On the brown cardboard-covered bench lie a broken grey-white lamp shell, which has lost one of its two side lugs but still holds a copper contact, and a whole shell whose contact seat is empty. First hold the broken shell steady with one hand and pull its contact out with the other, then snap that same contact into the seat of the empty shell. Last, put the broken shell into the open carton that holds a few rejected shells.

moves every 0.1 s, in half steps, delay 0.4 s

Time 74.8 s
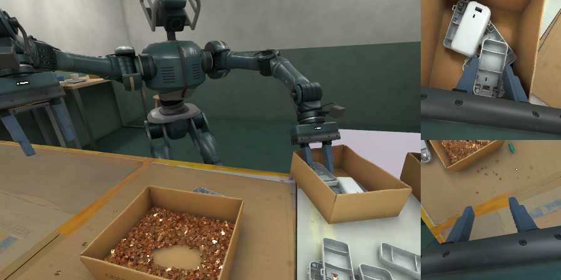C525 R421539339525596486447501415058e371499412 L566581364505583445400501493040e555519467

L500506500
hold
L500500500
hold
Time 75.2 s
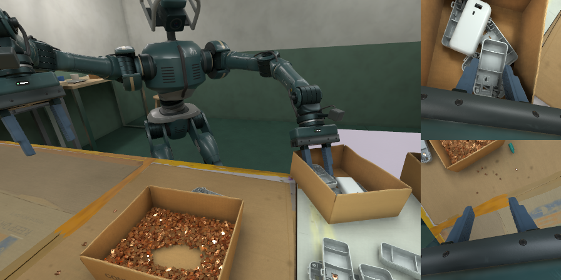C525 R421539339525596486447501415058e371499412 L566583364505583445400501493040e555520467

hold
hold
hold
hold
L500500500500500500510
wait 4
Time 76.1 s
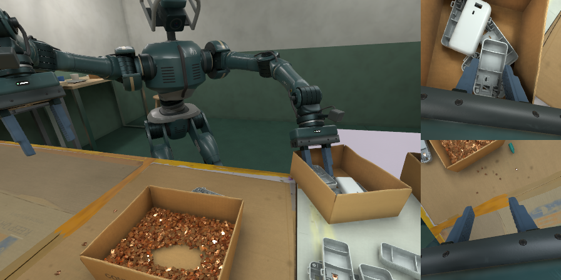C525 R421539339525596486447501415058e371499412 L566583364505583445400501493040e555520467

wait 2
L500474504
L499436513
L500406525
L499404538
L497412554
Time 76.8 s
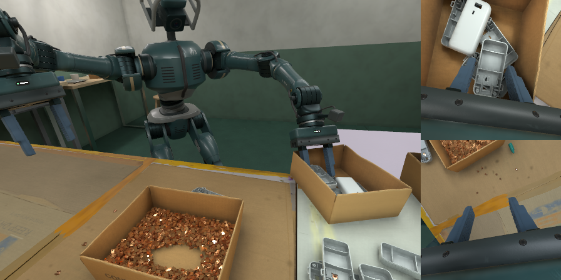C525 R421539339525596486447501415058e371499412 L566583364505583445400501493050e555520467

L494424568
L495428575
L496430573
L497446554
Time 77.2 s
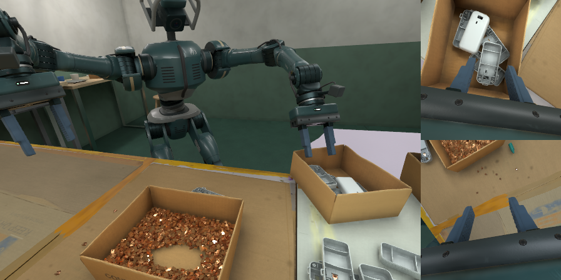C525 R421539339525596486447501415058e371499412 L566567369505583445400501493050e562509473

L497474526
hold
hold
hold
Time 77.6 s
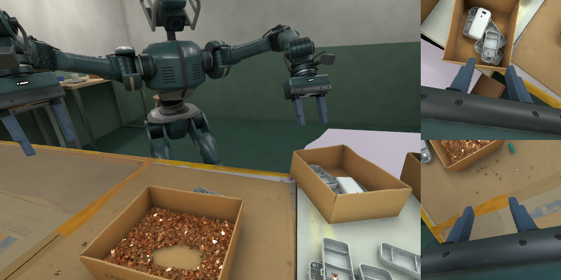C525 R421539339525596486447501415058e371499412 L565551383505583445400501493050e571497488

hold
hold
hold
hold
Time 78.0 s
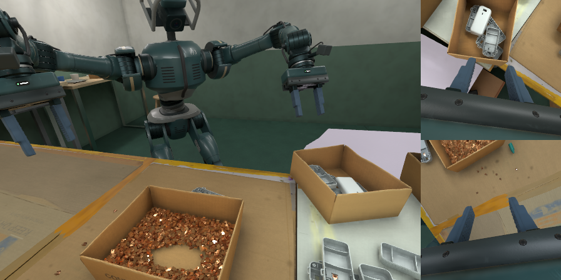C525 R421539339525596486447501415058e371499412 L565548386505583445400501493050e572495491

hold
hold
hold
hold
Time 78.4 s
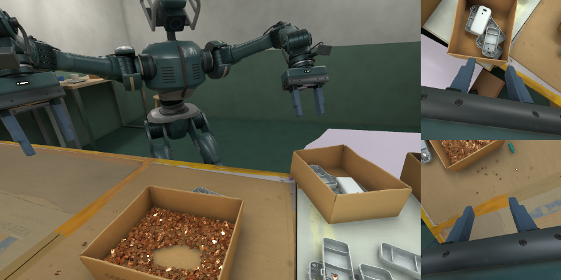C525 R421539339525596486447501415058e371499412 L565548386505583445400501493050e572495491

hold
hold
hold
hold
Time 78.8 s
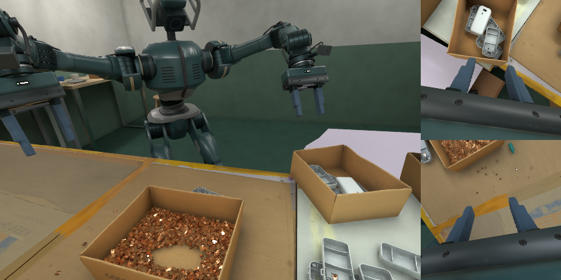C525 R421539339525596486447501415058e371499412 L565548386505583445400501493050e572495491

done
